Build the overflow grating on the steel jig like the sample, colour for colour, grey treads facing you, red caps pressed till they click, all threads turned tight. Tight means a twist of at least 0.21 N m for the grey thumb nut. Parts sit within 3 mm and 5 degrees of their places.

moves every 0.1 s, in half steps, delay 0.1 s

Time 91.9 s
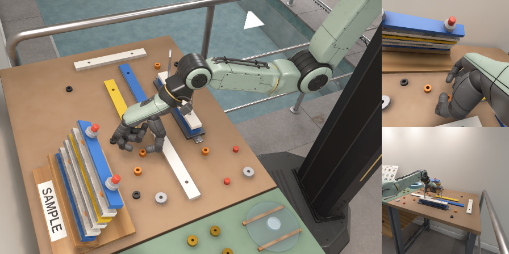C549 R483701394498593464400501507017t522531629i523582630m508552590r487548580e596661444

R505508476
hold
R500500500
hold
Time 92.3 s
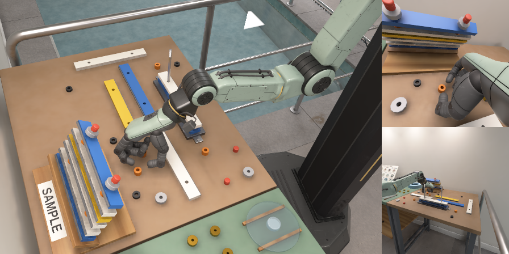C549 R485703388496593463400500510017t522531629i523582630m508552590r487548580e597661442

hold
hold
R495506495
R490514490
R488520487
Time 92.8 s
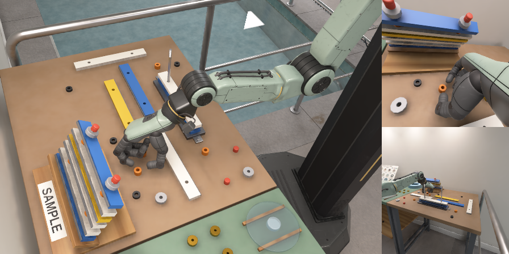C549 R484704387497593463400500509017t522531629i523582630m508552590r487548580e596661442

R490526490
R495522495
R498514498
R500508500
